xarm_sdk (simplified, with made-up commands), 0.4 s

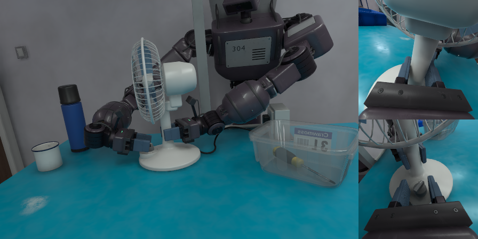R 680 -389 812, -14 96 -26, 99 14 0, 42. L 668 -322 840, 45 -89 -1, -89 -45 0, 33. Camera 1473 -136 1113, -95 -16 -27, -14 98 -11
right.set_servo_cartesian([679.8, -389.0, 812.1, 178.9, -75.0, 99.2])
right.set_gripper_position(384)
left.set_servo_cartesian([667.6, -322.0, 840.2, 154.6, -89.6, -37.9])
left.set_gripper_position(302)

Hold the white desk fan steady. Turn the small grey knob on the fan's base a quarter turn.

right.set_servo_cartesian([679.8, -389.1, 811.6, 178.9, -75.1, 99.3])
right.set_gripper_position(40)
left.set_servo_cartesian([670.9, -320.1, 840.2, 149.9, -89.6, -32.6])
left.set_gripper_position(266)
